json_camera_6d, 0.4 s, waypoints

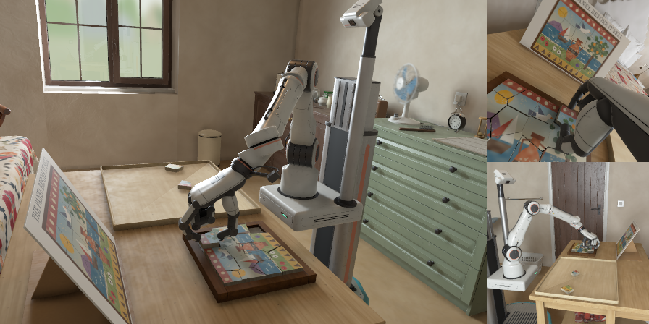R -89 203 996, -9 96 27, -94 0 -33, 25, tips 24 35 155, 24 98 157, 9 64 89, -14 61 79, -31 60 72. Base. Camera 529, 7 -95 -30
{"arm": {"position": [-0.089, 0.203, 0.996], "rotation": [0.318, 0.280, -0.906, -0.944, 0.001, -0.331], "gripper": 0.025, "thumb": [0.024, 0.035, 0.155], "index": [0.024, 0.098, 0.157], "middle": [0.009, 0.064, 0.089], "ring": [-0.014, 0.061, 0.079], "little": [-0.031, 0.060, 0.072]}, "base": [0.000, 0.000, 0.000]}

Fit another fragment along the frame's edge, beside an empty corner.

{"arm": {"position": [-0.087, 0.209, 0.998], "rotation": [0.317, 0.281, -0.906, -0.945, 0.018, -0.325], "gripper": 0.010, "thumb": [0.025, 0.047, 0.151], "index": [0.026, 0.088, 0.153], "middle": [0.009, 0.064, 0.089], "ring": [-0.014, 0.060, 0.080], "little": [-0.031, 0.060, 0.072]}, "base": [0.000, 0.000, 0.000]}
